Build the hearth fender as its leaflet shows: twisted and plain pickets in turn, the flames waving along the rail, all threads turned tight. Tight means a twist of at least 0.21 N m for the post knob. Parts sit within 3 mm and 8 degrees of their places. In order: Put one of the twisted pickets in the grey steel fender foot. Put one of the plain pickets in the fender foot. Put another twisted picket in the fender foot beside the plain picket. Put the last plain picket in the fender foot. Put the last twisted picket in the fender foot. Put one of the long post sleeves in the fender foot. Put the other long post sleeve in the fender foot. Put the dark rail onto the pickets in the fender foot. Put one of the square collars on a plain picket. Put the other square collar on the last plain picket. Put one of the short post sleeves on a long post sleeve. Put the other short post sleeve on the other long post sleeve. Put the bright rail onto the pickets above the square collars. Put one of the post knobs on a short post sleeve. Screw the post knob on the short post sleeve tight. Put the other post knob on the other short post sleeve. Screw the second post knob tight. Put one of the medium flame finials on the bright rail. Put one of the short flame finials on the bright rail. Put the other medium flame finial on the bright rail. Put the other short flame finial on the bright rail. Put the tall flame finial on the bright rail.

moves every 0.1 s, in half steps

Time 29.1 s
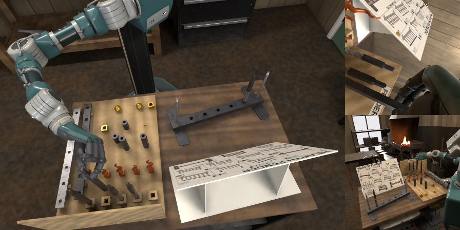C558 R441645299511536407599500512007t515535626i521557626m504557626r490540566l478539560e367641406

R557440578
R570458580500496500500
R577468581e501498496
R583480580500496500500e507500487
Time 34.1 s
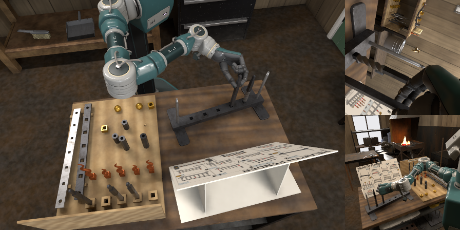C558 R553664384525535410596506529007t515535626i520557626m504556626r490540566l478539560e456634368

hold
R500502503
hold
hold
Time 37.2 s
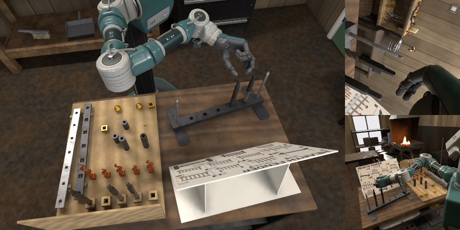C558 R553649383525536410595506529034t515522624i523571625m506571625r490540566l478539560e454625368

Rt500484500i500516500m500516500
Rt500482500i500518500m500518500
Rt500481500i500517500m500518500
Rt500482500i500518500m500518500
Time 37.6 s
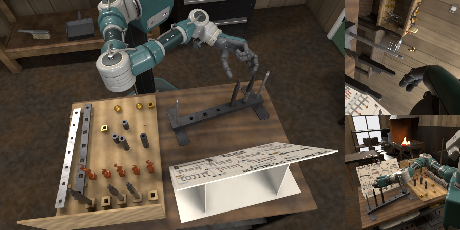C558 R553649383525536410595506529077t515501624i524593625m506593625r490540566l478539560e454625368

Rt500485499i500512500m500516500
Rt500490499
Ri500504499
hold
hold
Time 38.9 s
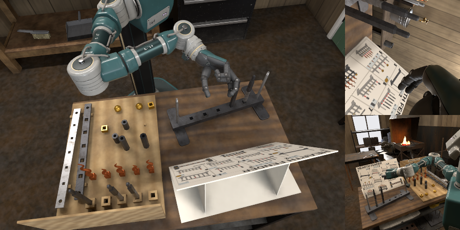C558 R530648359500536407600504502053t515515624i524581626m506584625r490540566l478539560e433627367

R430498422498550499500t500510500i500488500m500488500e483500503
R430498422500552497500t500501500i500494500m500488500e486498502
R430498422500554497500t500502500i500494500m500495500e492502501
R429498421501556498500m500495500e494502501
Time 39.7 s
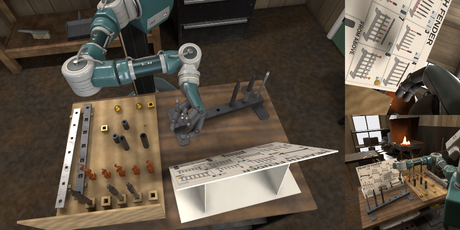C558 R497648326435537433572501431028t515526624i524568626m506569625r490540566l478539559e429628367

R428502418500554497500r500500501
R428504418500552497500e511502498
R427508417498548499500e511502498
R425512419498546499500e513502499
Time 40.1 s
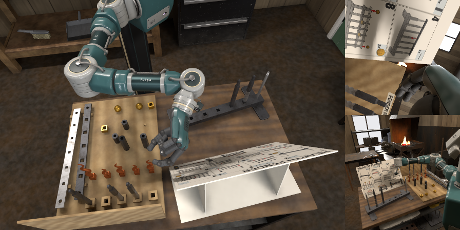C558 R480649309416539462541500409029t515525624i524569626m506569625r490540566l479539559e430629367

R429518424498542499500
R436520431498536499500
R452524450498526499500
R471524469498516499500
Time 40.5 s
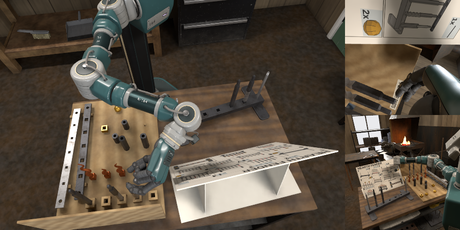C558 R466654295409539487514500401029t515525624i524569626m506569625r490540566l479539559e434631367

R488514486500508500500
R497506498500502500500
hold
hold
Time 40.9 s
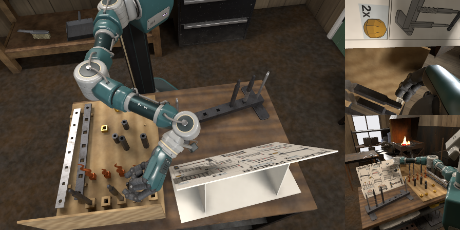C558 R464657293409540490511499401029t515525624i524569626m506569625r490540566l479539559e436632366

R500514503
R500532503
R500538503
R500536503
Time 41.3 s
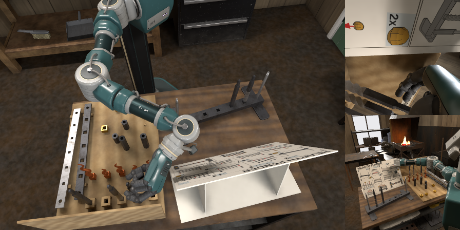C558 R464662293409539490511499401029t515525624i524569626m506569625r490540566l479539559e436634366

R500530503
R500524503
R500512503
hold
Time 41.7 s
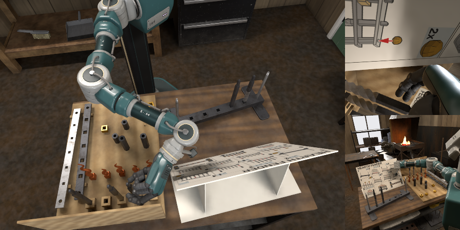C558 R465667293409540490511499401029t515525624i524569626m506569625r490540566l479539559e436637366

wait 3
Rt501508500i497493500m498493500
Rt501514500i498494500m497493501
Ri499494500m498493500
Ri500493500m500491499
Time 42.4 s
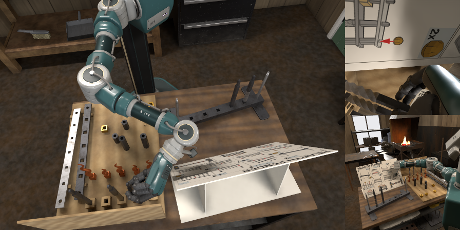C558 R465667293409540490511499401012t516536625i522563626m504563626r490540566l479539559e436637366

Rt500504500i500493500m501491498
Rt500505499i499492499m500491498
Rt500509498i499489497m500490497
Rt500514496i499490497m500491497
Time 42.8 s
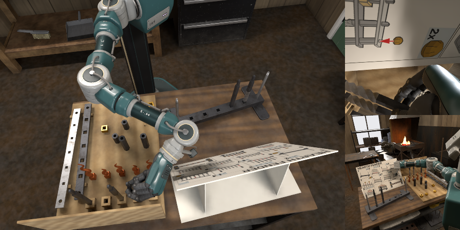C558 R465667293409540490511499401008t516534626i521557626m504557626r490540566l479539559e436637366

Rt500517495
Rt500519494
Rt500521493
hold
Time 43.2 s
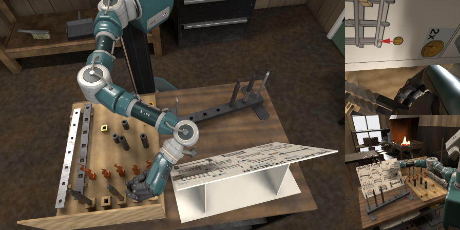C558 R465667293409540490511499401007t515535626i521557626m503557626r490540566l479539559e436637366

R500494503
R500476503
R501456506e501478498
R508440513497492500500
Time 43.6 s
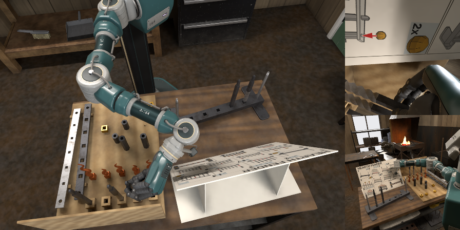C558 R465663293409540490511500401007t515535626i521557626m503557626r490540566l479539559e436635366

R518434523499484502500
R536440543502474501500
R551446562502468501500
R564458576500462500500
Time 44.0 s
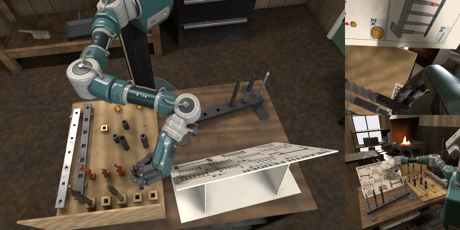C558 R472651300412539474528500404007t515535626i521557626m503557626r490540566l479539559e431630367

R571468583500458500500e483486503
R571478586502454501500e486488502
R570484588503454502500e489494502
R571492589502452501500e494498501
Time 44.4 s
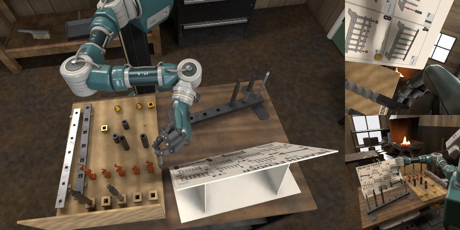C558 R487646316425539447558501418007t515535626i521557626m503557626r490540566l479539559e428628367

R571496589502450501500e494496501
R569498589502450501500e497496500
R568502591502450501500
R568506591502448501500
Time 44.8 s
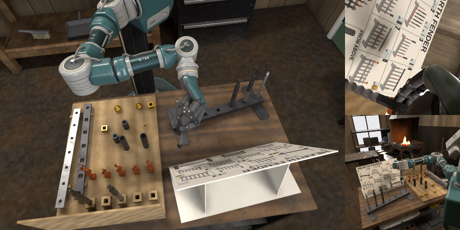C558 R503646334448539424583503445007t515535626i521557626m503557626r490540566l479539559e428627367

R567508588503448500500
R564510589504448501500e504498501
R564514589502450501500
R564516589502452501500
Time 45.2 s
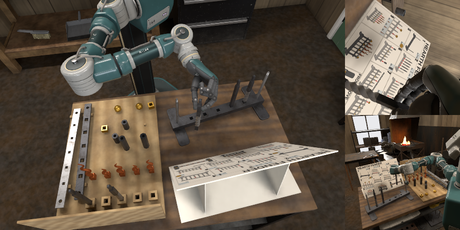C558 R518649351479540411598504479007t515535626i521557626m503557626r490540566l479539559e429627367

R563520587502452501500
R561524586502454501500e517506497
R558526584502456501500
R554532576502462501500
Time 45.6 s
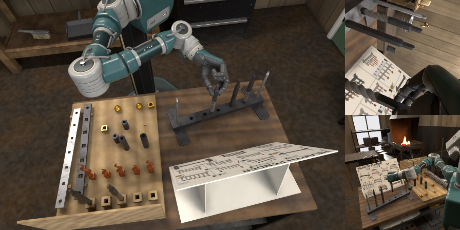C558 R532654369509541409599505512007t515535626i521557626m503557626r490540566l479539559e434629367

R545536564502468501500
R528540543500478500500
R512534524501486498500
R505522511
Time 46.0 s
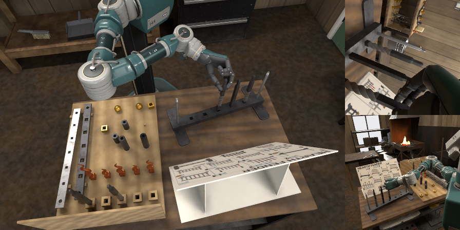C558 R539662379524541412596505529007t515536626i521558626m503557626r490540566l479539559e438633366

hold
hold
hold
R498496503500498500500
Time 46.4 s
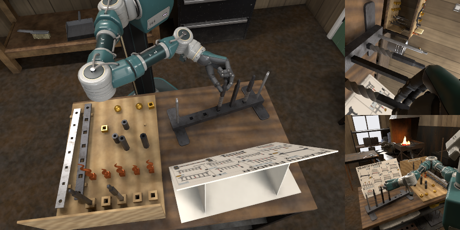C558 R540663379525542413595505530007t515536626i521558626m503557626r490540566l479539559e438634366

R498498503498496499500
R498498503
R498500503498496499500
hold
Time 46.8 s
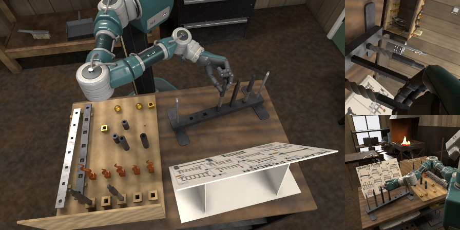C558 R539663379528541413595505532007t515536626i521558626m503557626r490540566l479539559e436634366

R498500503500496500500
hold
R499500504
R499502504
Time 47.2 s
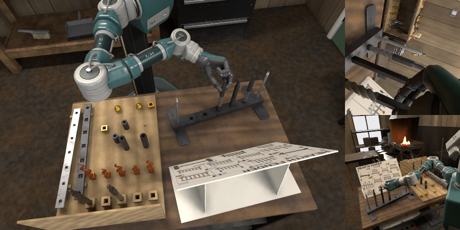C558 R539663379529541414594505534007t515536626i521558626m503557626r490540566l479539559e435635366

R500506503
hold
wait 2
R500500503
R500498503498500499500
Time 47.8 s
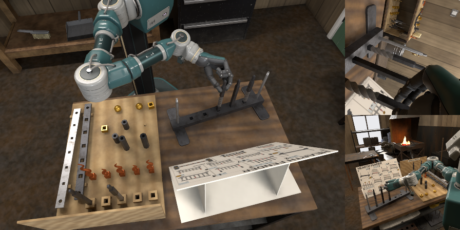C558 R539664379529541414594505534007t515536626i521558626m503557626r490540566l479539559e435635366

R499496504
R499494504498500499500
hold
R500492503498500499500
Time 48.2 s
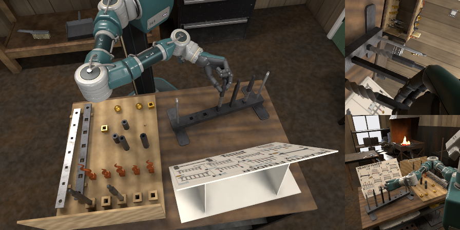C558 R539663379530540413594504534007t515536626i521558626m503557626r490540566l479539559e435635366

hold
hold
hold
R499498504
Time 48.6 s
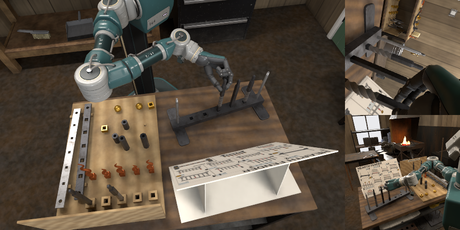C558 R539663379530540413594504534007t515536626i521558626m503557626r490540566l479539559e435635366

hold
R499504504e498496499
R499508504
R499506504
hold
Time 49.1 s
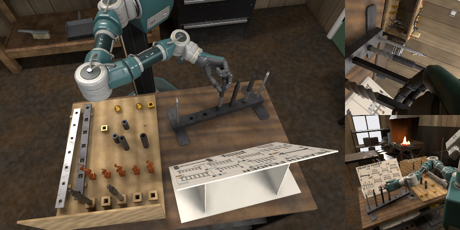C558 R539664380530540413594504534007t515536626i521558626m503557626r490540566l479539559e435635366

hold
hold
R500514500
R500526500
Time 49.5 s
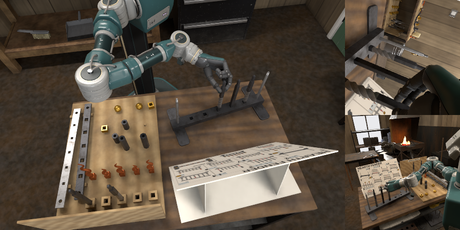C558 R539666379530540413594504534007t515536626i521558626m503557626r490540566l479539559e435636366

R500522500502500501500
hold
hold
hold
R500496503t499502499i500495498m500496498
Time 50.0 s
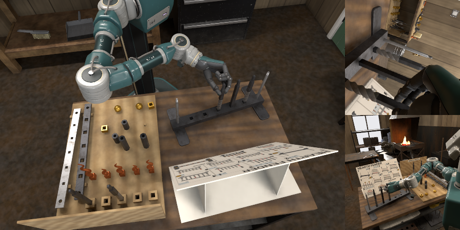C558 R539668379530541414594504534007t515535626i521558626m503557626r490540566l479539559e435637366

R500490503t501500500i500499500m500499500
R500476503t500499500i500501500m500501500
R499460504t500500499i499503500m500503500
R497444510t499499500i499503500m500503500
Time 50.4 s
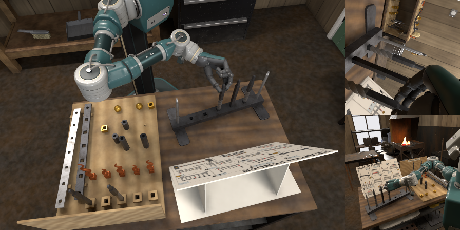C558 R539662379530540413594504534010t516533625i521559626m503558626r490540566l479539559e435635366

R495436516t499498500i499503500m499504500
R493440520t499493500i501507500m501508500e497462500
R493450520t500491499i502509499m502510499
R499462509501500498500t500493499m503507499
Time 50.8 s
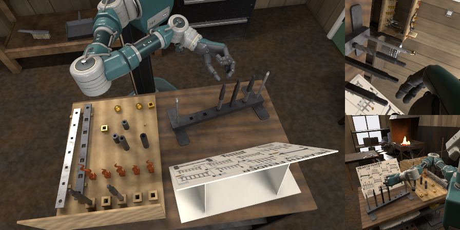C558 R538650383530540414594504534026t515526625i522567626m504567626r490540566l479539559e435628367

R504472495i502504499
R506484485
R507490483i501500500
Rt500501500
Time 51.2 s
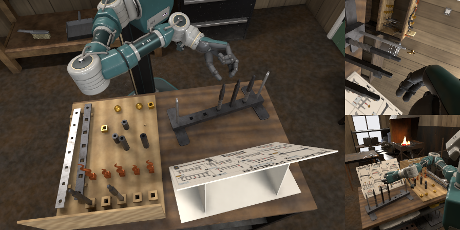C558 R539647379530541414594503534030t515524625i523569625m506569625r490540566l479539559e434626367

hold
hold
R500500503
Rt500497500i500502500m500503500
Rt500491500i500508500m500508500
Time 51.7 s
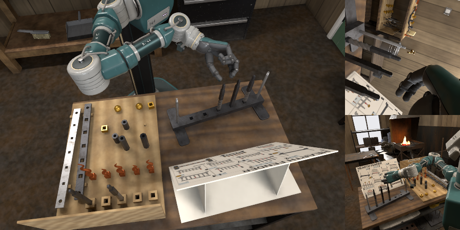C558 R539648379530541414594503534031t515524625i524570625m506570625r490540566l479539559e434626367

Rt500486500i500513500m500514500
Rt500483500i500517500m500517500
Rt500482500i500518500m500518500
Rt500481500i500518500m500518500
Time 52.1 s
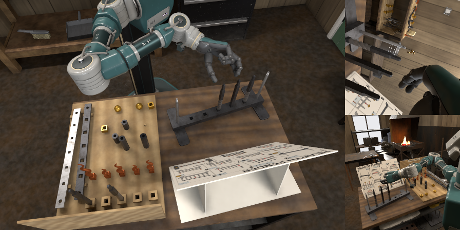C558 R539648379530541414594503534071t515504625i524591626m506590626r490540566l479539559e434626367

Rt500482499i500516500m500518500
Rt500487498i500511499m500513500
Ri500507498
Ri500503499
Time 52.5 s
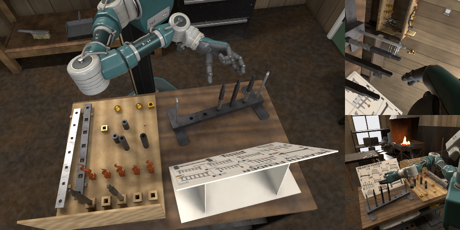C558 R539648379530541414594503534096t515488623i524604625m506606626r490540566l479539559e434626367

R497498500t500503501i500495501m500498500
R478494486t500510501i500491500m500492499
R453490469t500511501i500491500m500489500
R428490453500500503500t500512500i500494499m500489500
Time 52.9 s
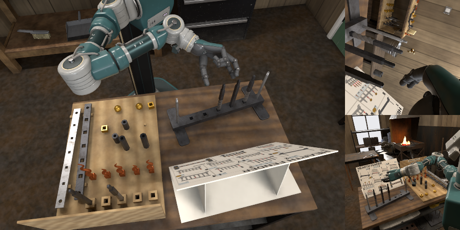C558 R533646374530541414594503534082t515498625i523593626m506597625r490540566l479539559e427627368

R414492445502500504500t500511500i500492499m500488500e373504529
R406494442504498505500t500512500i500490500m500488500
R403496442505498506500t500514500i500489500m500488500
R403496442507500507500t500512500i500488500m500488500
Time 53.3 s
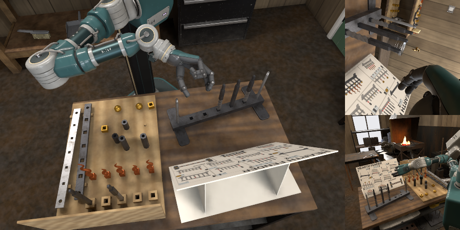C558 R512646361529545416593506535055t515513625i523582626m506583626r490540566l479539559e400629376

R405494444508504506500t500510500i500489500m500488500
R405496444508504506500t500509500i500488500m500488500
R404496445507504507500t500501500i500498500m500498500
R404496445505506506500t501513497i500493498m500494498r500500498l500500499
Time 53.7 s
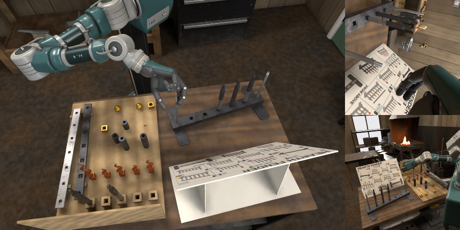C558 R491645349525551418594508533036t515521625i523572626m506572625r490540566l479539559e381634389

R405496444505506504500t500502500i500498500m500497500r500500499l500500501
R405498444503506502500t500505499i500496499m500496499l500499500e449520560
R405496444502508501500t501514497i499491499m500492498r500501498l500500498e458524554
R405496444498508499500t500502500i500499500m500499500r500500501l501500500
